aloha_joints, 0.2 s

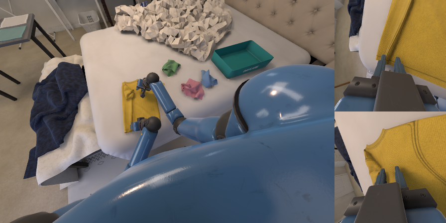R joints -6 21 91 17 -76 34, 670 -94 35, 53 34 -77, -29 -79 -55, 27. L joints -52 2 115 -46 -113 20, 404 41 29, 49 45 -75, -6 -84 -55, 27. Torso joints 468. Base. Camera 88 -29 691, 42 -21 -88, -45 -89 0
[-0.908, 0.033, 2.002, -0.802, -1.968, 0.346, 0.29, -0.097, 0.368, 1.588, 0.302, -1.334, 0.589, 0.29, 0.468, 0.000, 0.000, 0.000]

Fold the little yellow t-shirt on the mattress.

[-0.924, 0.046, 1.995, -0.806, -1.982, 0.353, 0.29, -0.078, 0.362, 1.606, 0.311, -1.352, 0.577, 0.29, 0.468, 0.000, 0.000, 0.000]
